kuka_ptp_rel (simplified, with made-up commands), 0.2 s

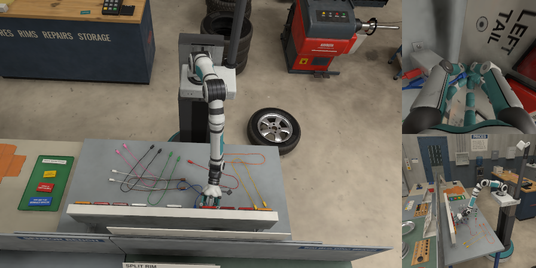R joints -12 62 95 30 -37 23, 783 81 999, 84 -13 -53, 33 -65 69, 10, tips 0 -19 147, 8 -8 141, 6 4 140, -4 11 143, -15 5 144. Torso joints 895. Base. Camera 1206 5 2393, -55 1 -84, -3 100 4

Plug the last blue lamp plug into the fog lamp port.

PTP_REL {A1 -0.13, A2 -0.90, A3 1.32, A4 -0.11, A5 -0.40, A6 0.29}
GRIP(6.1)
